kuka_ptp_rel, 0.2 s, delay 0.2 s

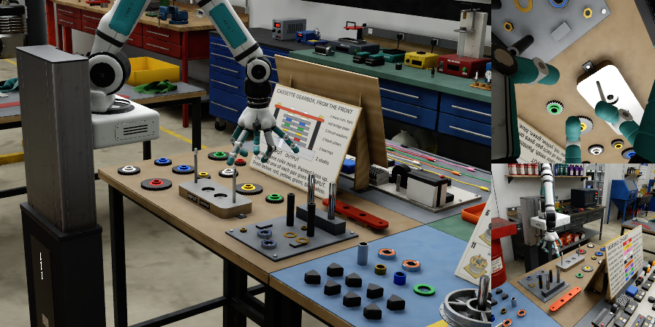R joints 36 19 126 0 35 -125, 393 -245 197, -1 0 -100, 3 100 0, 51, tips 0 -36 138, 113 -37 129, 19 27 134, -19 27 134, -113 -37 129. Torso joints 839. Base. Camera -803 -1834 817, 56 77 -31, 81 -59 2

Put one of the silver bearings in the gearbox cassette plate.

PTP_REL {A1 2.09, A2 3.30, A3 -1.20, A4 0.21, A5 -1.90, A6 -1.79}
GRIP(50.1)
SET_thumb({thumb_x 0.0, thumb_y -1.2, thumb_z -1.7})
SET_middle({middle_x 3.9, middle_y 3.9, middle_z 1.8})
SET_ring({ring_x -3.9, ring_y 3.9, ring_z 1.8})
